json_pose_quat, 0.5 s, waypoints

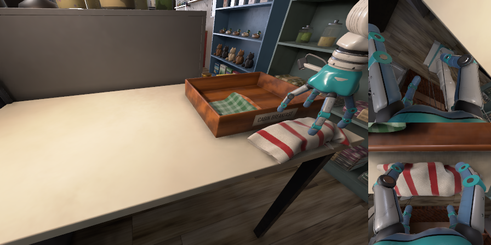R 252 -493 83, 7 -2 -100, -87 -50 -5, 119, tips 0 -66 123, 67 0 123, 0 66 124, -66 0 123. L 323 364 160, 1 -1 -100, 95 -32 1, 58, tips 0 35 123, 96 0 108, 0 -36 123, -96 0 108. Base. Head -31 35. Camera 151 -46 289, 69 -43 -58, -52 -85 0
{"right": {"position": [0.252, -0.493, 0.083], "rotation": [0.007, -0.864, 0.502, -0.035], "gripper": 0.119, "thumb": [0.000, -0.066, 0.123], "index": [0.067, 0.000, 0.123], "middle": [0.000, 0.066, 0.124], "ring": [-0.066, 0.000, 0.123]}, "left": {"position": [0.323, 0.364, 0.160], "rotation": [0.008, 0.812, 0.583, -0.001], "gripper": 0.058, "thumb": [0.000, 0.035, 0.123], "index": [0.096, 0.000, 0.108], "middle": [0.000, -0.036, 0.123], "ring": [-0.096, 0.000, 0.108]}, "base": [0.000, 0.000, 0.000], "head": [-0.549, 0.618]}

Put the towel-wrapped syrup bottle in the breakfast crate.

{"right": {"position": [0.252, -0.493, 0.070]}, "left": {"index": [0.096, 0.000, 0.109], "ring": [-0.096, 0.000, 0.109]}, "base": [0.000, 0.000, 0.001]}
